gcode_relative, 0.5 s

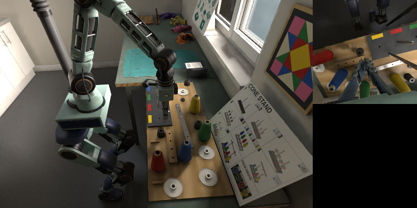R 408 -127 137, 0 -1 -100, 0 100 -1, 9. Base. Camera 352 -696 727, 2 74 -67, 100 -6 -3

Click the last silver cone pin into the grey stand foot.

G91 G1 X-18.3 Y67.6 Z-32.1 A0.0 B0.0 C0.0 S0.0
